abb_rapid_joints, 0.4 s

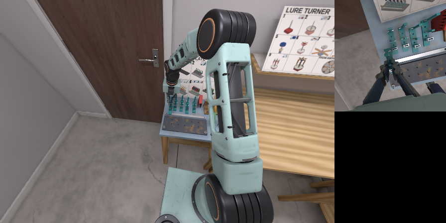R joints -16 46 12 93 -13 41 31, 524 226 96, 1 1 -100, 5 -100 -1, 9. Torso joints 434. Base. Camera -8 148 741, 57 11 -81, 19 -98 0
MoveAbsJ [-15.9,46.5,12.1,92.7,-13.2,41.4,31.3], vmax, fine, tool0;
g_MoveTo 8.7;
Set_torso [434.3];
Set_base [0.0,0.0,0.0];

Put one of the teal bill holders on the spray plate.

MoveAbsJ [-17.0,37.7,11.5,111.0,-13.0,32.4,34.3], vmax, fine, tool0;
g_MoveTo 0.4;
